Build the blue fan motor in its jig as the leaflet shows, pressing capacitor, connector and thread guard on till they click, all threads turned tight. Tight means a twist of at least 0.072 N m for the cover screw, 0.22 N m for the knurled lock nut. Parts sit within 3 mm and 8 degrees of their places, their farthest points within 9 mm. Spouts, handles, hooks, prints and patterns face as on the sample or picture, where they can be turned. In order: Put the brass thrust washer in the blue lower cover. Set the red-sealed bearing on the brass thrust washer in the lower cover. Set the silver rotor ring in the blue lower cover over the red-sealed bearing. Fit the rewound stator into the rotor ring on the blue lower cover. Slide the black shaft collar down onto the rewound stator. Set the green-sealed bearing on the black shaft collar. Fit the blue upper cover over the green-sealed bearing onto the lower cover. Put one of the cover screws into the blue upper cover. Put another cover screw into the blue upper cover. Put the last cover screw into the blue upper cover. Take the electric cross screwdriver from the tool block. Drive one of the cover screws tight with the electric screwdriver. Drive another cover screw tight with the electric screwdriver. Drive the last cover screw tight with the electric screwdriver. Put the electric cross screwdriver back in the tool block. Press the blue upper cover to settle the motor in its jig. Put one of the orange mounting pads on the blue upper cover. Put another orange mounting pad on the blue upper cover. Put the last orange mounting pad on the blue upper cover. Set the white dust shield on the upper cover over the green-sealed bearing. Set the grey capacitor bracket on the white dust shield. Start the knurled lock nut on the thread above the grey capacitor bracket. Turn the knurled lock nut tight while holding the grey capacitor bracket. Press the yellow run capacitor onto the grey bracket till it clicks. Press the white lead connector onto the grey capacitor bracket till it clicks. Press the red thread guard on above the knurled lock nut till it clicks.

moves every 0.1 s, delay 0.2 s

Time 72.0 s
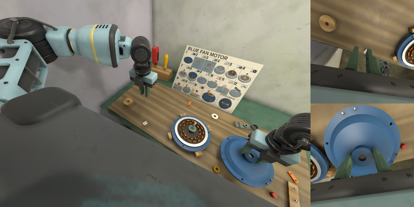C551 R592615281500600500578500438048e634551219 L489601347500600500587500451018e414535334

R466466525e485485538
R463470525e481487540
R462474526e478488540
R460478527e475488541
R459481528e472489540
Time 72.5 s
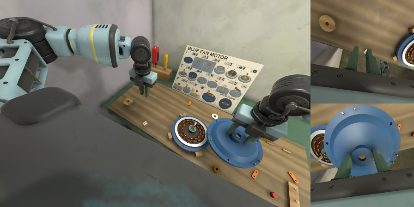C551 R575600293500600500578500438048e628545236 L489601347500600500587500451018e414535334

R459485528e468492538
R460489528e466493534
R464501524e469499529
R471512519e475506523
R485516511e487509512
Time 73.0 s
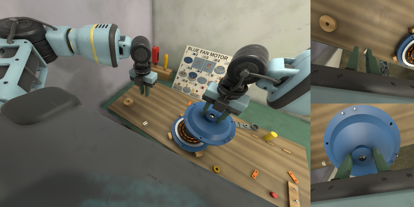C551 R553592309500600500578500438048e612540257 L489601348500600501587500451018e414535334

R496514503e496508503
R501509499e500505500
Re501501500 L500500499
R500499500
hold
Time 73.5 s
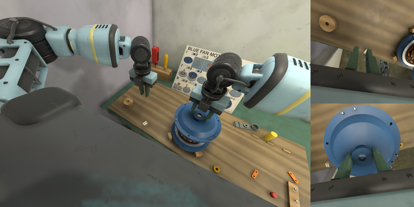C551 R547599313500600500578500438048e605544264 L489601347500600500587500451018e413535334

hold
hold
R500502499499500500500
R500504500
R500506500
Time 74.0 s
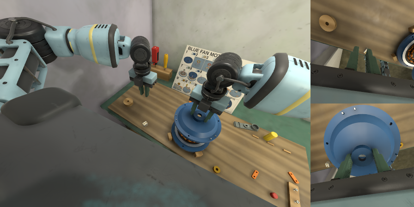C551 R547599313500600500578500438048e605544263 L489601347500600500587500451018e413535334

R500507500
R500512499
R500517500
R500519500
R500519500
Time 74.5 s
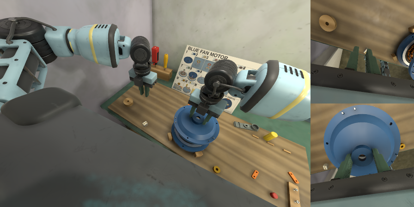C551 R547605313500600499578500438048e605546264 L489601347500600500587500451018e413535334

R500519500
R499518499
R499512499
R500505500
R500501500
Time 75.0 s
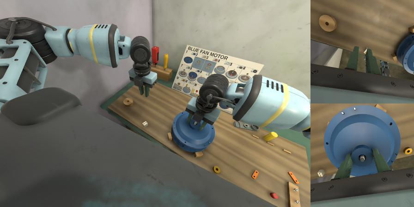C551 R547617313500600499578499438048e604553264 L489601347500600500587500451018e413535334

R500500500
hold
hold
hold
R500504499
R500509499
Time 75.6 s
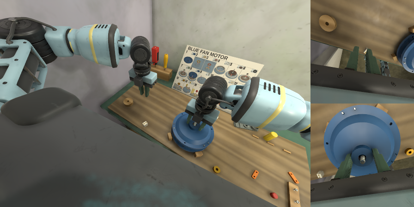C551 R547617313500600499578499438048e604554264 L489601347500600500587500451018e413535334

R500510499
R500506500
R500505500
R499504500
hold
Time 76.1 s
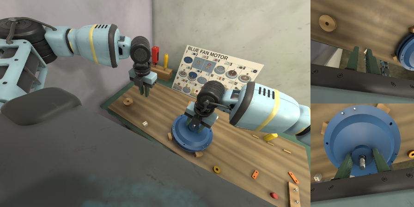C551 R547622313500600499578500438048e604556263 L489601347500600500587500451018e413535334

hold
R500505499
R500509499
R500511499
R500513499
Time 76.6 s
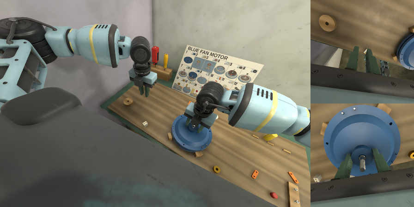C551 R547623313500600500578500438048e604557264 L489601347500600500587500451018e413535334

R500514499
R500514499
hold
R500513499
hold
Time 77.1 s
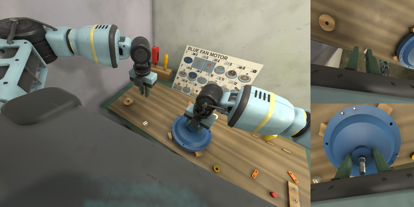C550 R547625313500600500578500438048e604558264 L489601347500600500587500451018e414535334

hold
R500506499
R500503499499500500510
R500502500499500500508
R499501500
hold
R500499500
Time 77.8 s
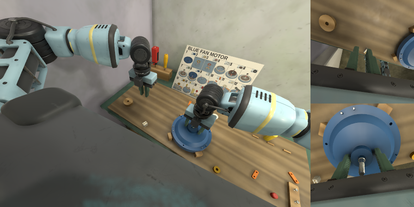C551 R547625313500600500578500438056e603558263 L489601347500600500587500451018e413535334

R500489500
R500476500
R500462500
R502456497500500500466
R514464486
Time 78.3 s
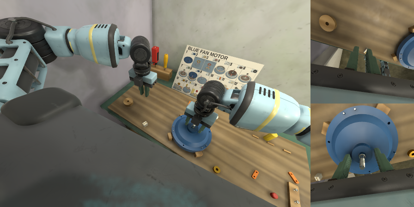C551 R547620313500600499578500438056e604555263 L489601347500600500587500451018e413535334

R528478474e528484476
R536492467
R538500464
R538504463
R538505464
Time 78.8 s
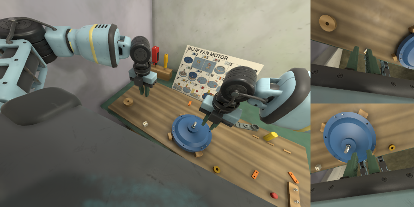C551 R557604303500600500578500438022e615546254 L489601347500600500587500451018e413535334

R538507464
R538508464
R538509464e520500449
R538510463
R537511464
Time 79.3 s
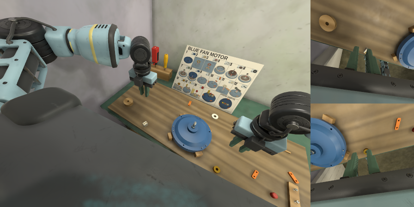C551 R578607282500600500578500438022e631548228 L489601347500600500587500451018e413535334

R537512464
R538512464
R537513464
R537515464
R536516466
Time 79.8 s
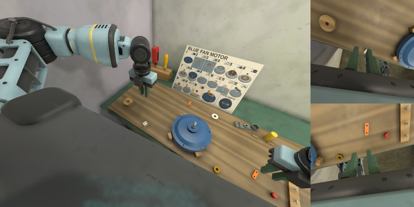C551 R600614259499600500578500438022e637550190 L489601347500600500587500451018e413535334

R536518466
R535521466
R530524471
R523525478
R514522488
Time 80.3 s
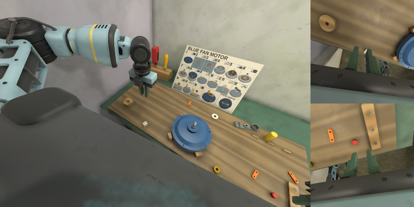C551 R618622242500600500578500438022e632550170 L489601347500600500587500451018e413535334

R505518496
R500510500
hold
R500500500501500500500
hold
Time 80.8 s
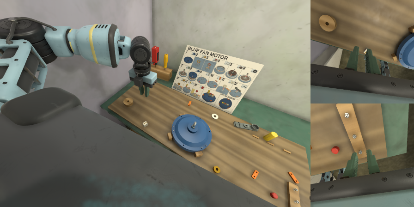C551 R624633235500600499578500438022e631550165 L489601347500600500587500451018e413535334

hold
R497502500
R495504501
R496509501
R498512500
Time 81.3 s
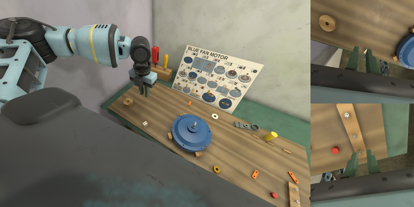C551 R624634236500600500578500438022e631550166 L489601347500600500587500451018e413535334

R500509499
hold
hold
R500500501500500500478
hold
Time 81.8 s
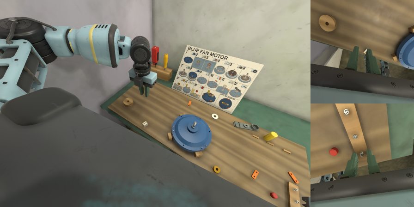C551 R623637235500600500578500438022e631551167 L489601347500600500587500451018e413535334

hold
hold
hold
hold
R499491500
R497481501
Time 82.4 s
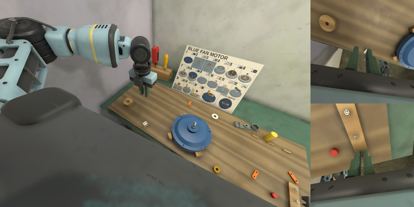C551 R623637236500600500578500438008e631551167 L489601347500600500587500451018e413535334

R488475508
R476474515
R466478522499499500500
R460482526e511501536
R458486527500499500500e511500543
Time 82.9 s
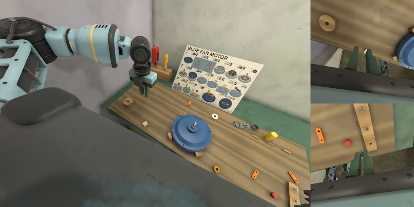C551 R616626241500600500578500438008e632550168 L489601347500600500587500451018e413535334

R458488527e509500547
R457492526500499500500
R456491528
R456493528500499501500
R457494527
